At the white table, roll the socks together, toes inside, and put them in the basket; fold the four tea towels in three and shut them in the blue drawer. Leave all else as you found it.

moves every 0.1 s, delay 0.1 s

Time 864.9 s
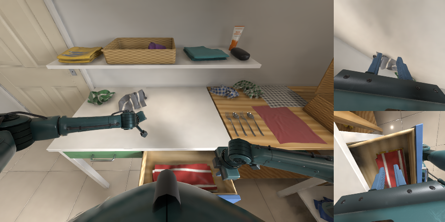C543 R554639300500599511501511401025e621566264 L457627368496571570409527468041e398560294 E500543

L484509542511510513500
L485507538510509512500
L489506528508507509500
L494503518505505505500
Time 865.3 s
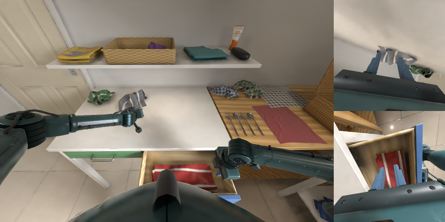C543 R554639300500599510501510401025e621566264 L450631385495559581402513485044e403562296 E500543

L498502508502502502500
hold
hold
hold
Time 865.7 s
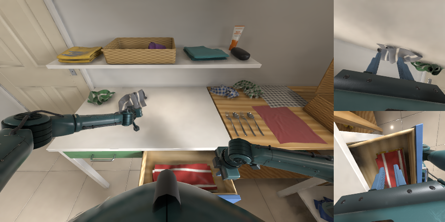C543 R554639300500599511501511401025e621566264 L448632390496555584401508490044e405563297 E500543

L498501499500499498500
L496501499500498495500
L492501499500496491500
L489500499500495487497
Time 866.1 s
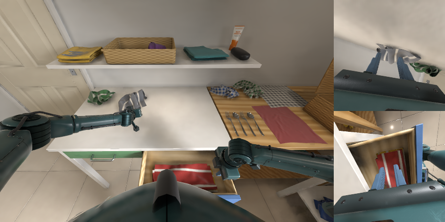C543 R554639300500599511501511401025e621566264 L447632390497555584402513488044e405563297 E500543

L486501499500494485500
L486501498500493484500
L486501498499493484500
L486502498499493484500
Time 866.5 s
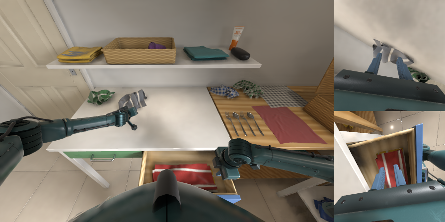C543 R554639300500599510501511401025e621566264 L442632389501555583408534479041e400565293 E500543

L486501498500493484500
L485502498500493484496
L486501498500494484500
L486501498499493484496
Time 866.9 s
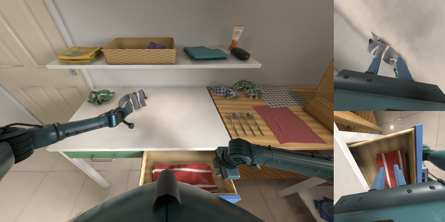C543 R554639300500599511501511401025e621566264 L436633389506555583421554470037e395567288 E500543

L486501498499493484500
L486501499500493484500
L485504501499493484500
L485505504498494484497
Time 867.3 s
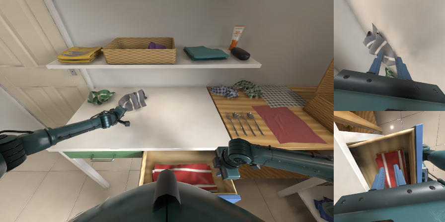C543 R554639300500599511501511401025e621566264 L430633388510554583440570462037e391569284 E500543

L486506507498494484500
L485506508498493484500
L486507508497493484500
L485507508497493484497
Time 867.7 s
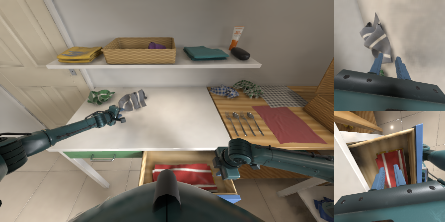C543 R554639300500599511501511401025e621566264 L423636391515554583462580454034e391571283 E500543

L486506508497494485500
L487505507497494486500
L491504505498495490500
L494503503499497494500
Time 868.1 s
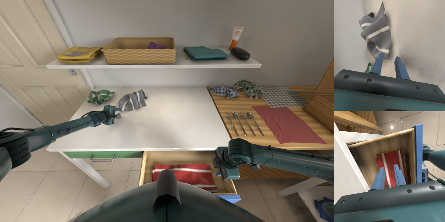C543 R554639300500599511501511401025e621566264 L418639394519554582484584448031e393569286 E500543

L497501501500499497500
L498500501
hold
hold
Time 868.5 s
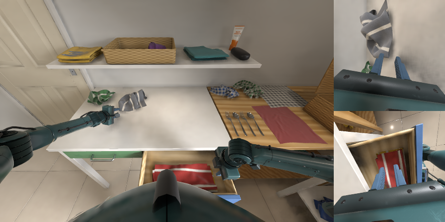C543 R554639300500599511501511401025e621566264 L416639394520554582488584448031e394569287 E500543

L502499500500501503500
L505498499500502505500
L509496499501504509500
L512495499502505514503
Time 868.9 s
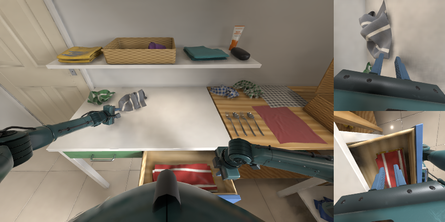C543 R554639300500599510501511401025e621566264 L418639394519555582483584448031e394569287 E500543

L514494498502506517500
L514493498503506517500
L514492498503506517500
L515494498502507517503
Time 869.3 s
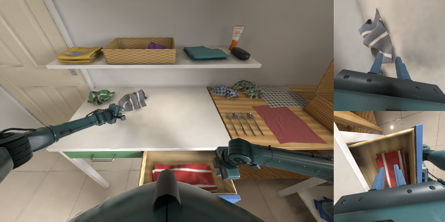C543 R554639300500599510501511401025e621566264 L424636394513555583459579454034e394570286 E500543

L515494500502507517500
L516496501502507517500
L516498504502507517500
L515499507501508517500
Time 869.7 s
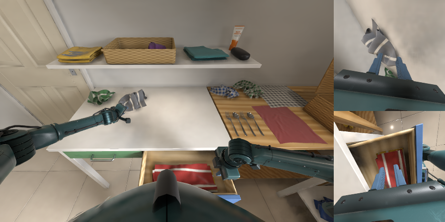C543 R554639300500599511501511401025e621566264 L430634394507555583436567461037e395569288 E500543

L514501508501508517500
L515500508501508516503
L515501507501508516500
L514500508501508517500
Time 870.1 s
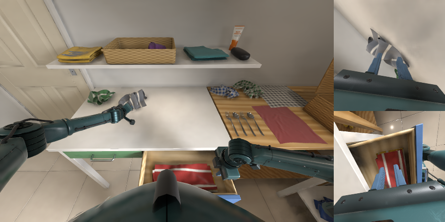C543 R554639300500599511501511401025e621566264 L436634397504555584418550471040e401567293 E500543

L514501508501508517500
L515500508501508517500
L514501507500507517500
L514501509500507516503
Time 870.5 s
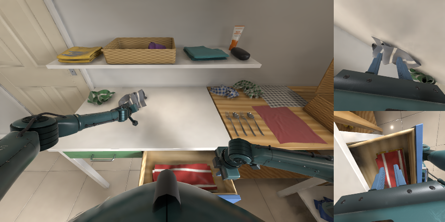C543 R554639300500599511501511401025e621566264 L442634400500554584406528483040e408566297 E500543

L512504512501506513500
L509508515501505510500
L505513519500503506500
L502515521
